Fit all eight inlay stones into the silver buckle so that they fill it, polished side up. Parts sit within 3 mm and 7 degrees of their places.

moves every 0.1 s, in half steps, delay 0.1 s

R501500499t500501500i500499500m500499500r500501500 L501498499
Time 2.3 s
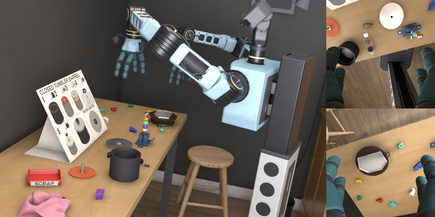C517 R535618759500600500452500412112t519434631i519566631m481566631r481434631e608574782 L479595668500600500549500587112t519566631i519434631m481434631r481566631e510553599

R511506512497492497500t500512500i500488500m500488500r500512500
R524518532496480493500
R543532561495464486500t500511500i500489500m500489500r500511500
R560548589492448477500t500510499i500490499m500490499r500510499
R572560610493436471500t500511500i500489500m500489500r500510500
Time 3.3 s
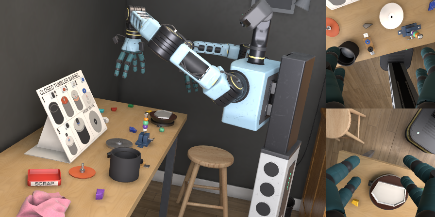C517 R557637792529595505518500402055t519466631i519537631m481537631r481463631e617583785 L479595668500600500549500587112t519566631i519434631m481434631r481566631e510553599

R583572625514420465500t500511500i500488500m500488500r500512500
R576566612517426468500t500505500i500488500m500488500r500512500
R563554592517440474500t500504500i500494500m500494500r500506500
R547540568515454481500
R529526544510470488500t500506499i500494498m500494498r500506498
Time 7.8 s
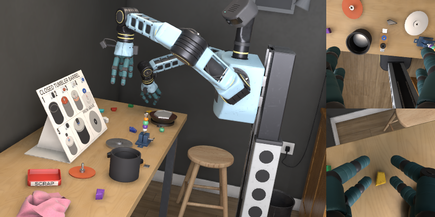C517 R505664813524585548589500455029t519477631i519522631m481522631r481477631e563590803 L474595641500600500512500599112t519566631i519434631m481434631r481566631e528553588

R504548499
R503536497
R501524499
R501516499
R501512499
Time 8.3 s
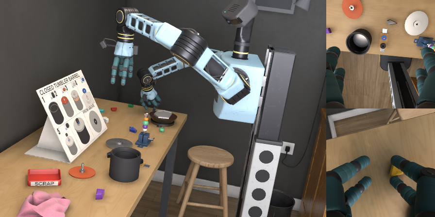C517 R505672813524585547589500455029t519477631i519522631m481522631r481477631e560593802 L474595641500600500512500599112t519566631i519434631m481434631r481566631e528553588

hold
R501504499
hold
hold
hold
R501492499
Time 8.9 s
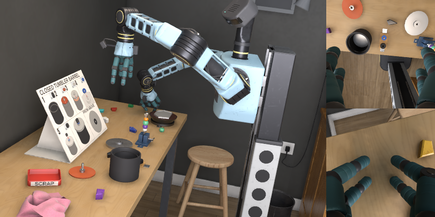C517 R505674813524585547589500455029t519477631i519522631m481522631r481477631e560594802 L474595641500600500512500599112t519566631i519434631m481434631r481566631e528553588

R501484499
R501466499
R501454499
R503458500
R503474500
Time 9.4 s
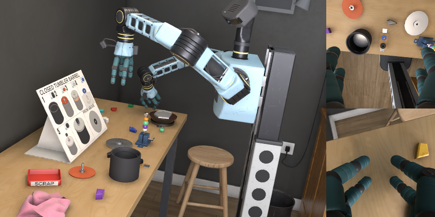C517 R505669813523585547590500455029t519477631i519522631m481522631r481477631e561593803 L474595641500600500512500599112t519566631i519434631m481434631r481566631e528553588

hold
hold
hold
R513476499
R531456501500502500500
R569450507500504500500
